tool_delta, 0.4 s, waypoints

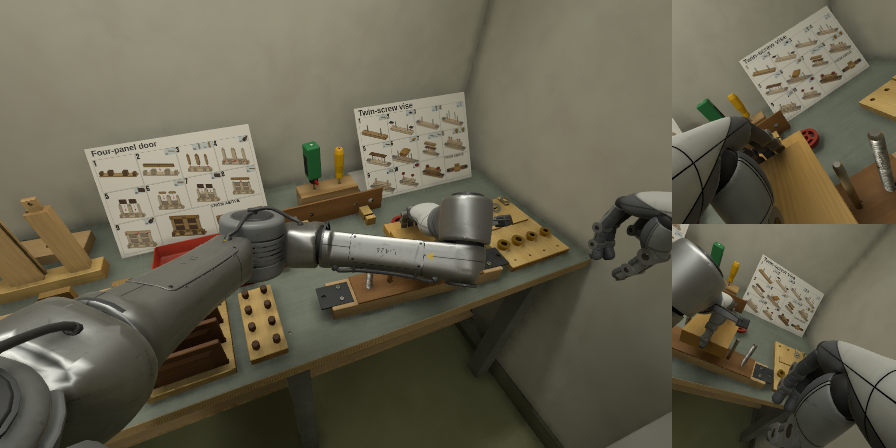R 402 355 320, -1 100 0, -1 0 100, 21, tips 15 32 135, 25 69 136, 6 69 135, -11 44 71. L 204 522 527, 7 99 14, 27 11 -95, 104, tips 8 17 129, 26 -113 134, 7 -114 134, -11 -114 131. Base. Head 20 41. Camera 1474, 0 66 75, 100 0 0

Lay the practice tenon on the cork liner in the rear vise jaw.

R500500500500500500499t500499500i500500500r500500500 L495505543500500500496t495477503i498530504m500505500r500508502 B500500500 E499500
